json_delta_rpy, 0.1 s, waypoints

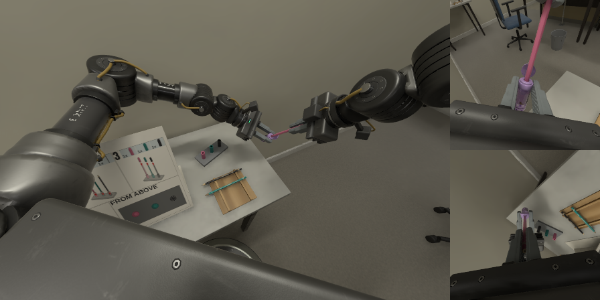R 498 -102 234, 40 41 -82, -90 2 -43, 6. L 549 -49 133, 1 -89 -46, -92 18 -35, 23. Base. Head 14 52. Camera 123 19 550, 60 15 -78, 25 -97 0

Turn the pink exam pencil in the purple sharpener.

{"right": {"position": {"x": 1.6, "y": 0.1, "z": -3.7}, "rotation": {"roll": 11.7, "pitch": 22.2, "yaw": -34.4}, "grip": 0.00}, "left": {"position": {"x": -2.0, "y": -3.1, "z": 4.5}, "rotation": {"roll": -0.9, "pitch": -0.4, "yaw": -0.7}, "grip": 0.00}, "base": {"forward": 0.2, "left": 0.0, "turn_left": 0.0}, "head": {"pan": -0.7, "tilt": 0.0}}
